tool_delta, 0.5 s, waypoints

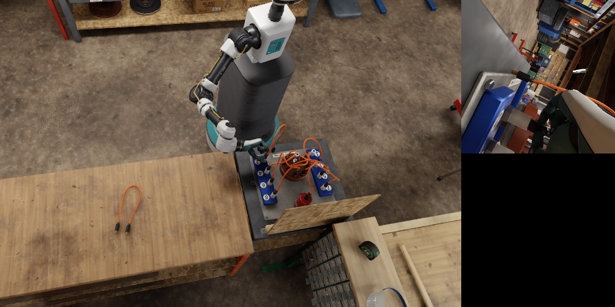R 319 1444 716, 75 25 -61, 63 -1 77, 1, tips 18 38 105, 18 62 108, 6 45 63, -10 43 56, -22 42 51. Base. Camera 2387, 9 89 45, 100 -10 0

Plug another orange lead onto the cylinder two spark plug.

R499503489500500500516t499486501i499510499m500499505r500498504l500498504 B500500500
